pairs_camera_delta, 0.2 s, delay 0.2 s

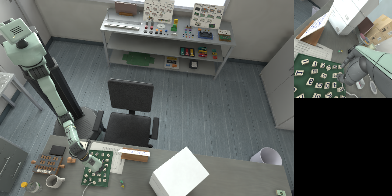R -362 509 1295, -12 63 77, 87 44 -23, 14, tips 20 32 149, 21 79 150, 8 52 89, -13 49 80. Base. Camera 1500, 5 -55 -84

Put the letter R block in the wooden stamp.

position x=+38 y=+37 z=+18 rotation rx=-1.5 ry=-14.3 rz=-21.7 grip=+1 thumb thumb_x=+0 thumb_y=+0 thumb_z=-1 index index_x=+0 index_y=+1 index_z=+0 middle middle_x=+0 middle_y=+1 middle_z=+0 ring ring_x=+0 ring_y=+0 ring_z=+0 | base forward=+0 left=+0 turn_left=+0.0
